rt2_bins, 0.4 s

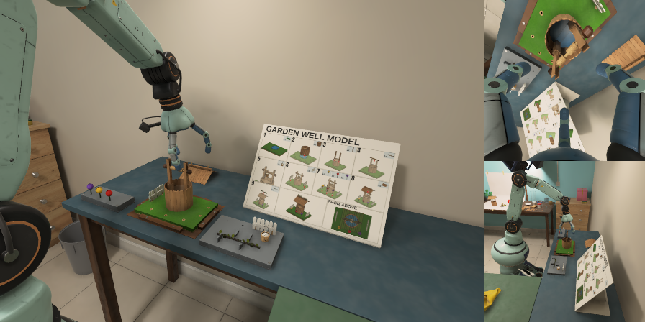R 433 -18 193, 18 -16 -97, 98 14 16, 110, tips 0 -66 147, 54 31 147, -53 31 146. Base. Camera -148 -398 454, 87 31 -37, 35 -94 4

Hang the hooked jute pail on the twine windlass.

0 136 103 136 91 102 170 115 128 137 128 118 122 128 139 122 128 128 128 128
